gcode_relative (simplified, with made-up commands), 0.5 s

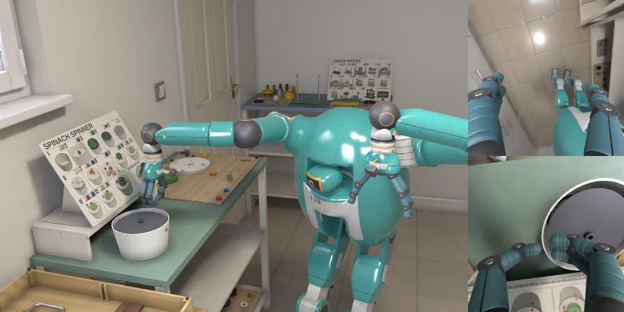R 512 -442 125, 6 -3 -100, 97 23 5, 12, tips 0 -15 129, 12 14 130, -12 15 130. L 390 260 234, 0 0 -100, 0 -100 0, 126, tips 0 75 145, 12 -74 147, -12 -74 147. Base. Camera 1492 643 775, -75 -57 -33, -59 80 -5

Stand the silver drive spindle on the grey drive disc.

T1 G91 G1 X-115.5 Y-19.1 Z-3.7 A0.3 B0.9 C0.0 S12.5
T1 M100 (thumb) 0.0 0.0 -0.1
T1 M100 (index) 0.0 0.8 0.0
